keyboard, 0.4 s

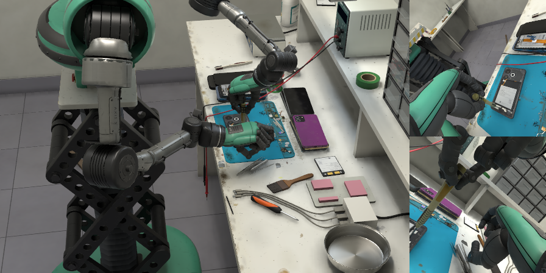R 150 1073 1443, 61 79 8, 78 -62 11, 16, tips 17 25 106, 17 68 107, 6 44 74, -10 41 66, -21 39 60. L 98 999 1535, -1 100 5, 86 4 -51, 5, tips 15 -38 124, 24 -57 125, 7 -58 125, -10 -43 56, -22 -42 51. Base. Camera 1888, -1 58 81, 100 1 0

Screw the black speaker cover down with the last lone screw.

L> d1 r3 w1 q12 x5 thumb 0 1 0 index -1 -1 0 middle -1 -1 0
